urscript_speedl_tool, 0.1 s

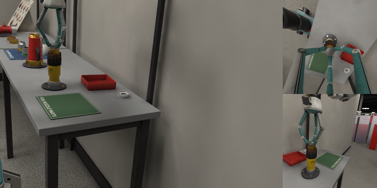R -335 242 1194, 0 100 0, 92 0 40, 28, tips 0 -20 199, 17 10 199, -18 10 199. Base. Camera 1189, 3 33 94, 99 -10 0

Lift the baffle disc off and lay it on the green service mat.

speedl(in_tool([0.004, -0.002, -0.005, 0.01, 0.01, -1.90]), a=5)
rq_move(236)
set_thumb([0.000, 0.000, 0.000])
set_index([0.000, 0.000, 0.000])
set_middle([0.000, 0.000, 0.000])
set_base([0.000, 0.000, 0.00])
